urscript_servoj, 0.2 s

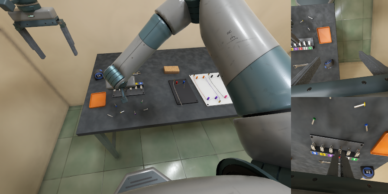R joints 114 3 -128 114 -118 65 -55, 618 5 66, 58 -7 -81, 8 100 -2, 7. L joints 114 35 -102 77 -72 97 -140, 688 270 273, 0 0 -100, 0 100 0, 128. Torso joints 625. Camera 132 -15 546, 63 -14 -77, -21 -98 0
servoj([1.9844, 0.0605, -2.2255, 1.9972, -2.0530, 1.1424, -0.9653]) # right
rq_move(242) # right
servoj([1.9908, 0.6167, -1.7757, 1.3380, -1.2522, 1.6900, -2.4357]) # left
rq_move(0) # left
set_torso([0.625])

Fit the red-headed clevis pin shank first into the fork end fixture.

servoj([1.9768, 0.0584, -2.2288, 1.9959, -2.0615, 1.1434, -0.9598]) # right
rq_move(247) # right
